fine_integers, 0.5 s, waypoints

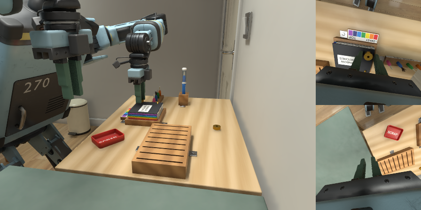R 414 -197 199, 0 1 -100, -2 100 1, 17. L 361 188 64, 0 0 -100, -15 99 0, 33. Base. Camera 755 -526 320, -39 86 -33, 91 40 -2
41415,-19726,19941,263,-31388,-195,1722,36060,18803,6428,-2321,31304,-9,3345,0,0,0

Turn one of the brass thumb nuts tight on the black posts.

41411,-19742,19881,262,-31381,-195,1722,36060,18810,6428,-16644,26662,-108,3344,1,-2,0
